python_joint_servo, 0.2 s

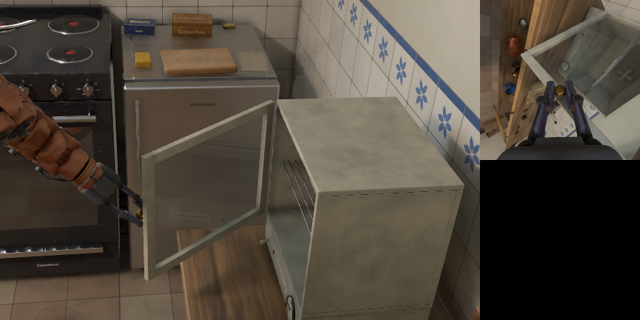R joints -20 4 20 31 79 -24 -1, 570 -98 242, 45 -59 -67, 78 -12 62, 19. Torso joints 578. Camera -288 -924 1110, 71 48 -52, 59 -81 5
arm.servo_j([-0.342, 0.068, 0.350, 0.538, 1.380, -0.419, -0.021])
arm.gripper.move(0.019)
torso.move(0.578)

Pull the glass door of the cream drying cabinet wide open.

arm.servo_j([-0.509, 0.084, 0.376, 0.502, 1.434, -0.451, 0.057])
arm.gripper.move(0.000)
